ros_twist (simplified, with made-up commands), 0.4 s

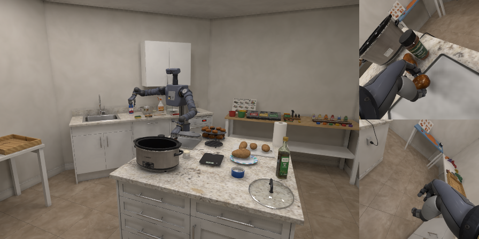R 521 -291 288, 0 -1 -100, 97 26 0, 22, tips 15 21 124, 15 73 126, 7 43 74, -10 40 66, -21 39 59. L 610 566 56, 0 0 -100, -99 -12 0, 33, tips 15 -22 124, 24 -70 126, 6 -70 126, -10 -40 60, -21 -40 54. Base. Camera 1956 1990 715, -69 -69 -22, -71 71 0

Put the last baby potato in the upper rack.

right_twist: {linear: {x: 0.000, y: 0.000, z: 0.000}, angular: {x: 0.00, y: 0.00, z: 0.00}}
right_gripper: {position: 0.022}
right_thumb: {thumb_x: 0.000, thumb_y: 0.000, thumb_z: 0.000}
right_index: {index_x: 0.000, index_y: 0.000, index_z: 0.000}
right_middle: {middle_x: 0.000, middle_y: 0.000, middle_z: 0.000}
right_ring: {ring_x: 0.000, ring_y: 0.000, ring_z: 0.000}
right_little: {little_x: 0.000, little_y: 0.000, little_z: 0.000}
left_twist: {linear: {x: 0.000, y: 0.000, z: 0.030}, angular: {x: 0.00, y: 0.00, z: 0.00}}
left_gripper: {position: 0.019}
left_thumb: {thumb_x: 0.000, thumb_y: 0.000, thumb_z: 0.000}
left_index: {index_x: 0.000, index_y: 0.000, index_z: 0.000}
left_middle: {middle_x: 0.000, middle_y: 0.000, middle_z: 0.000}
left_ring: {ring_x: -0.002, ring_y: -0.004, ring_z: -0.005}
left_little: {little_x: -0.001, little_y: -0.002, little_z: -0.003}
cmd_vel: {linear: {x: 0.000, y: 0.000}, angular: {z: 0.000}}
